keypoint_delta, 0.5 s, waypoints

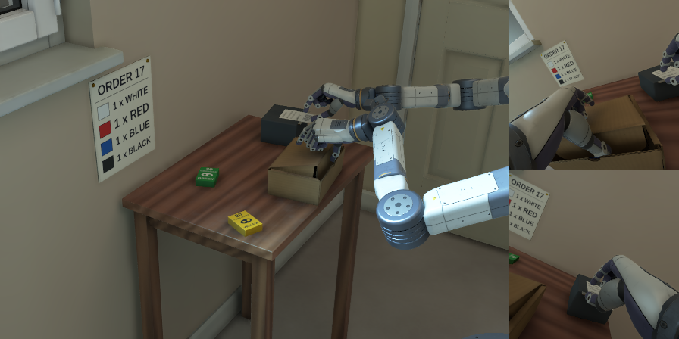R 174 816 1834, -68 73 10, -64 -66 39, 7, tips 15 31 124, 15 62 125, 7 43 74, -10 40 66, -22 39 60. L 171 827 1637, -34 87 36, 90 41 -13, 60, tips 14 8 123, 15 -90 127, 7 -44 74, -10 -40 65, -21 -39 59. Base. Camera 927, 1 48 88, 100 -2 0

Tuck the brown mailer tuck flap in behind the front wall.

R548553503464453550472435545t500500500i500500500m500500500r500500500l501500500 L374458441564480530565513543t501494501i499495499m500500501r500500500l501500500 B500500500
